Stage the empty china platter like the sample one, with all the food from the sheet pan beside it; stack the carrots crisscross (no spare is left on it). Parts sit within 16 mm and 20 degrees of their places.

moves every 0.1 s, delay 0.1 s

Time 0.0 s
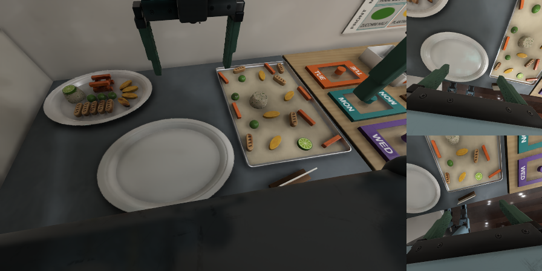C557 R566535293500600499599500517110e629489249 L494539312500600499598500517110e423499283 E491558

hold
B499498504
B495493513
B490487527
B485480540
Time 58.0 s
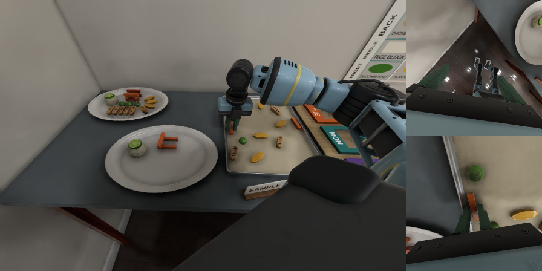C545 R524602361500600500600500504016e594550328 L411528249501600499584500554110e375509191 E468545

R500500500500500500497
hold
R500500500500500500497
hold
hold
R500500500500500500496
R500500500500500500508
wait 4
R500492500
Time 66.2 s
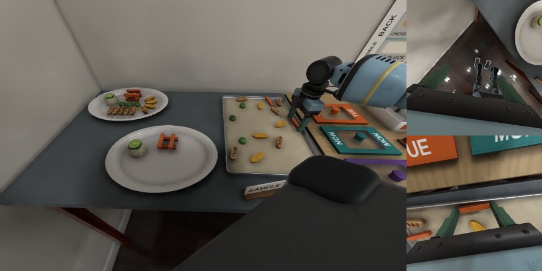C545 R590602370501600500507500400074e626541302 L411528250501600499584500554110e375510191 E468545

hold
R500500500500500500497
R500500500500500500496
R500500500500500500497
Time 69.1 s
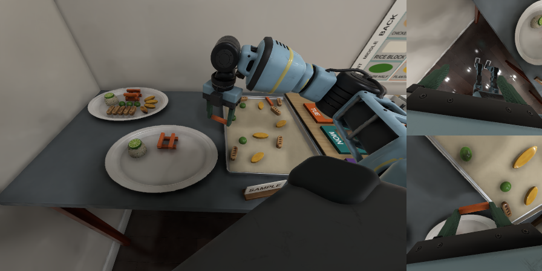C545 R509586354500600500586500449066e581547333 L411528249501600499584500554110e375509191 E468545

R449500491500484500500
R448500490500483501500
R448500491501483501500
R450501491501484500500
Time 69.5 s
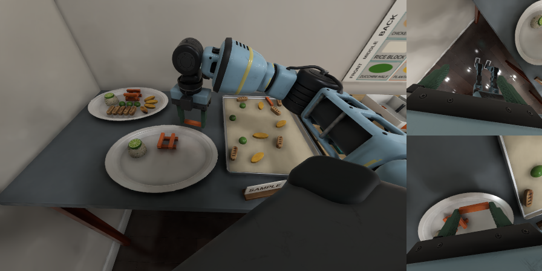C545 R486586350500600500596500473066e560547336 L411528249501600499584500554110e375509191 E468545

R457503492500486500500
R466505494500488500500
R482503497500493501500e484498497
R494501499e497497499
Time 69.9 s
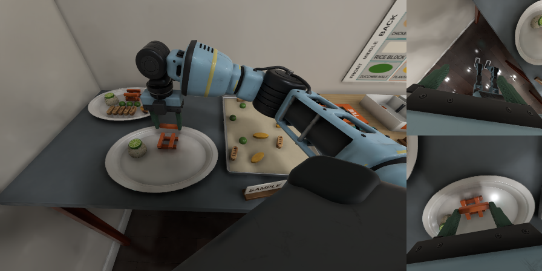C545 R467587346500600500600500495066e542546334 L411528249501600499584500554110e375509191 E468545

hold
hold
R501507500501500499500
R501513500
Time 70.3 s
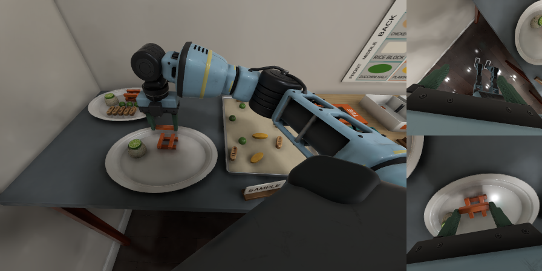C545 R465588346499600500600501497066e541546334 L411528250501600499584500554110e375510191 E468545

R500515500
R500513500
R500510500
R500507500
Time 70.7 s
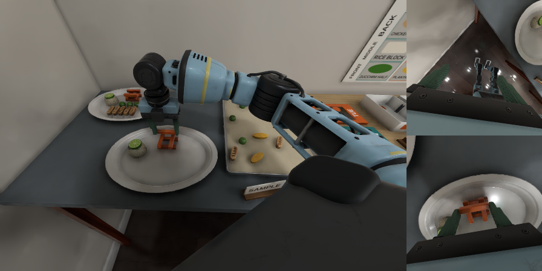C545 R465594346500600501600500497066e541549334 L411528250501600499584500554110e375510191 E468545

R500504500
R500502500500500500510
hold
hold
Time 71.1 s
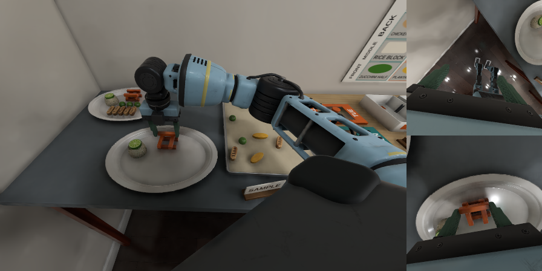C545 R465596346500600501600500497071e541550334 L411528250501600499584500554110e375510191 E468545

hold
R500499500
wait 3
R500492500499500500500
R502483501499500500460
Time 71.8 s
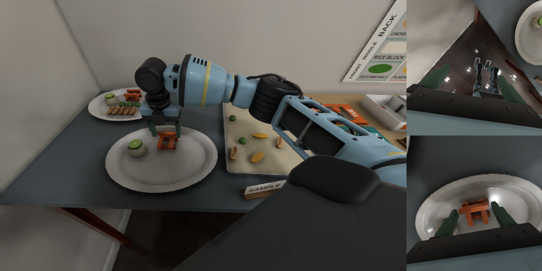C545 R465596346500600501600500497076e541550334 L411528250501600499584500554110e375510191 E468545

R513481507500499500460
R526485514500499500460
R537491521500499500461e533494505
R543495524e538496504
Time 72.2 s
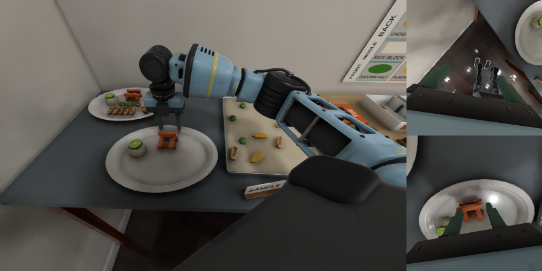C545 R471589349500600500600500498045e546547335 L411528250501600499584500554110e375510191 E468545

R545498525500498499500e537498502
R545499525e535499500
R544500525500498500500e533499499
R545500525e533499497
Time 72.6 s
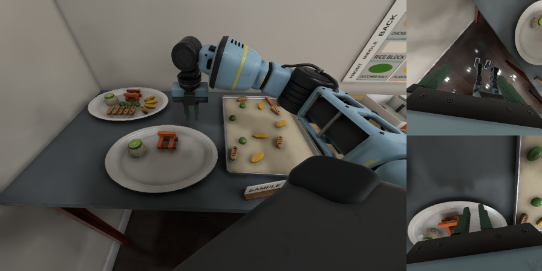C545 R492587362500600500600500500020e566546336 L411528249501600499584500554110e375510191 E468545

R545500524500498500500e531499496
R545500525e529498495
R544501525500498499500e525498495
R544499525e523497494
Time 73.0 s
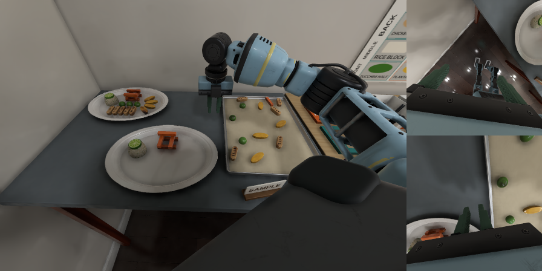C545 R510587371500600500600500503020e576545334 L411528249501600499584500554110e375510191 E468545

R544500524500499500500
R544500524500498500500
R544501524
R545500525500499500500
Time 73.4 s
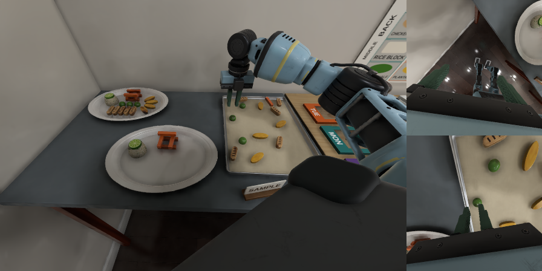C545 R529587382500600500600500506020e585545332 L411528250501600499584500554110e375510191 E468545

R545500525500498500500
R544500525
R544500525500498500500e504494498
R544500525
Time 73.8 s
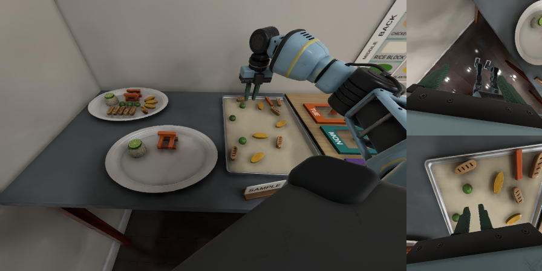C545 R548587394500600499600500508020e590544330 L411528250501600499584500554110e375510191 E468545

R544502525501499499500
R542505524501498499500
R536509520
R527511515500499500500
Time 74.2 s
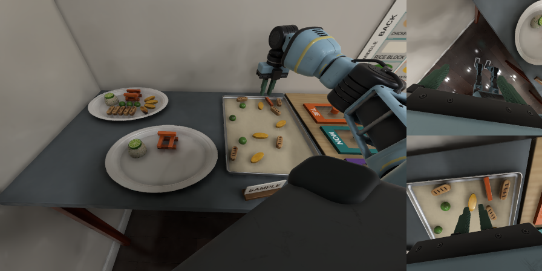C545 R568588405500600500599500511020e588542331 L411528249501600499584500554110e375509191 E468545

R515508509
hold
hold
hold
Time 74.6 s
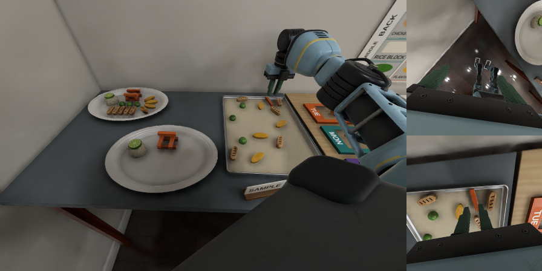C545 R576591409500600499599500511020e583542333 L411528249501600499584500554110e375509191 E468545

R501506504501497499500
R502513508501494499500
R501516506
R500517502500499500500
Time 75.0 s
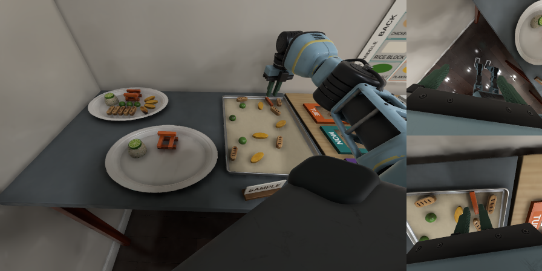C545 R576594411501600500599499516020e579542334 L411528250501600499584500554110e375509191 E468545

R500516500
R500513500
R500509500
R499505500
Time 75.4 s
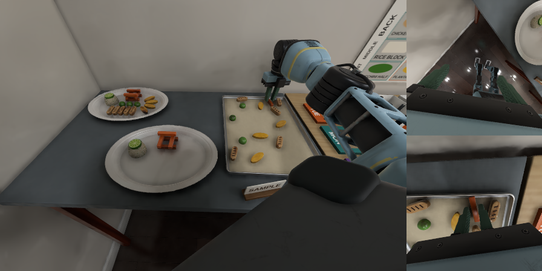C545 R576601411501600500599499517020e578546334 L411528249501600499584500554110e375509191 E468545

R499502500
R500501500
R500500500500500500497
R500500500
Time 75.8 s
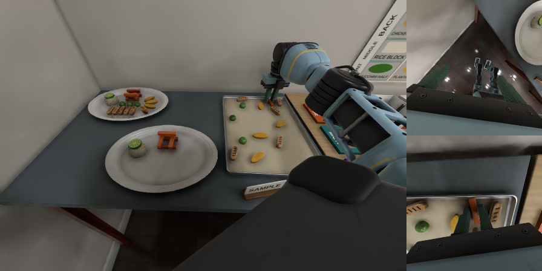C545 R576602411501600500599499517020e578546334 L411528250501600499584500554110e375509191 E468545

hold
R500500500500500500497
hold
R500500500500500500497
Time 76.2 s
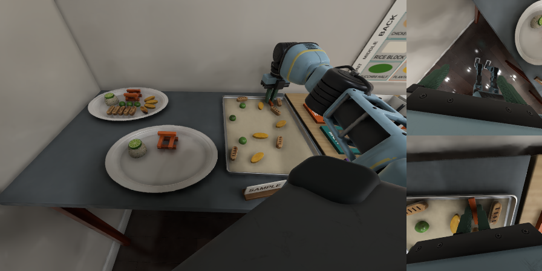C545 R576602411501600500599499517014e578546334 L411528249501600499584500554110e375509191 E468545

hold
hold
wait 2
R500490500
R499479499499499501500
